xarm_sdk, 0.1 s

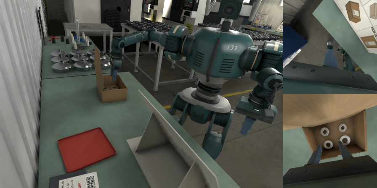R 173 -542 984, 11 -8 -99, -64 -77 -1, 54. L 350 203 1050, 1 -1 -100, 0 -100 1, 0. Base. Camera 993 100 1454, -77 -40 -49, -51 86 9
right.set_servo_cartesian([173.4, -542.3, 984.0, -179.5, -7.5, -39.6])
right.set_gripper_position(417)
left.set_servo_cartesian([349.8, 203.2, 1049.8, 179.4, -0.5, 0.0])
left.set_gripper_position(0)
base.move(0.0, 0.0, 0.0)

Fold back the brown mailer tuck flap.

right.set_servo_cartesian([173.2, -543.3, 983.3, -179.4, -7.5, -39.6])
left.set_servo_cartesian([349.6, 202.1, 1050.1, 179.5, -0.5, 0.0])
base.move(-4.7, -11.8, -1.5)
